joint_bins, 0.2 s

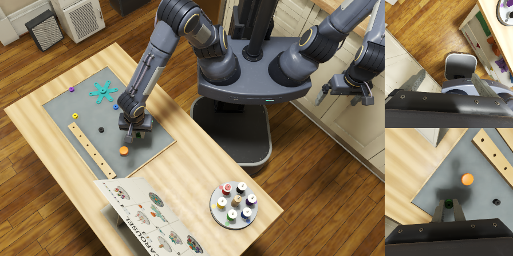R joints 4 27 -45 107 7 38 -44, 347 -458 86, 0 0 -100, -6 -100 0, 19. L joints -15 -4 2 114 -20 76 23, 319 204 294, 0 0 -100, 0 -100 0, 110. Torso joints 505. Base. Camera 874 -314 1185, -45 5 -89, 1 100 5

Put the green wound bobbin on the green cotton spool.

100 135 122 124 130 135 151 0 128 128 128 128 128 128 128 255 128 128 128 128
